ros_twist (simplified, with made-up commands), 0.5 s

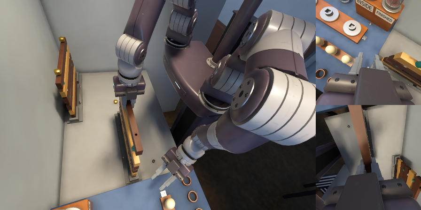R 356 98 1087, 1 0 -100, 100 0 1, 20. L 292 361 965, 60 25 -76, 39 -92 0, 34. Base. Camera 433 435 1522, -33 -55 -76, -93 30 19

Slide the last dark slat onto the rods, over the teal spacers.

right_twist: {linear: {x: -0.005, y: -0.002, z: -0.025}, angular: {x: 0.01, y: -0.02, z: 0.00}}
right_gripper: {position: 0.000}
left_twist: {linear: {x: 0.000, y: 0.000, z: 0.000}, angular: {x: 0.00, y: 0.00, z: 0.00}}
left_gripper: {position: 0.034}
cmd_vel: {linear: {x: 0.000, y: 0.000}, angular: {z: 0.000}}
